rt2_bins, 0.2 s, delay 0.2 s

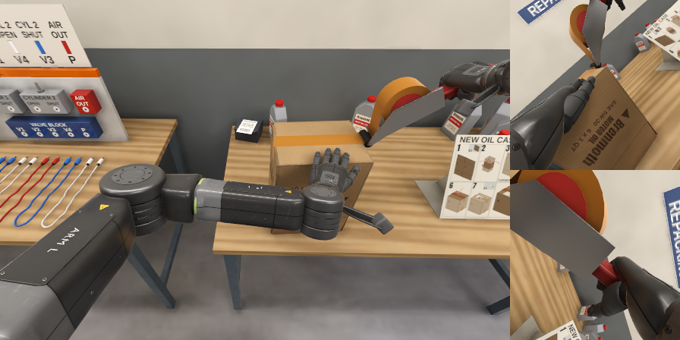R 635 -506 1188, 40 -41 -82, 89 38 25, 10, tips 3 15 126, 20 41 65, 5 40 65, -10 34 62, -20 33 60. L 467 -194 1033, 40 -17 -90, -83 35 -44, 29, tips 55 -104 74, 27 -143 97, 4 -153 102, -18 -145 98, -40 -123 85. Base. Head 0 43. Camera 74 -4 1482, 72 0 -69, 0 -100 0

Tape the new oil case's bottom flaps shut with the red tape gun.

0 128 129 115 128 128 128 237 128 128 128 128 128 128 128 128 128 128 128 128 128 128 128 128 128 128 128 128 128 216 128 128 128 129 128 127 129 127 128 128 128 128 128 128 128 128 128 128 128 128
